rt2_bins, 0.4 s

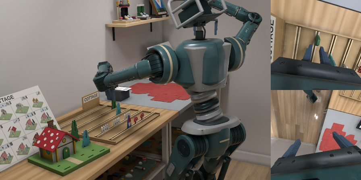R 361 -328 1257, 1 0 -100, 58 82 0, 110. L 590 206 896, 12 -23 -97, -88 -48 0, 25. Base. Camera -1316 1148 1510, 83 -49 -26, -51 -86 -3

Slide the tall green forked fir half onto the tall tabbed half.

0 128 128 128 128 128 128 0 130 124 109 128 128 128 197 128 128 128
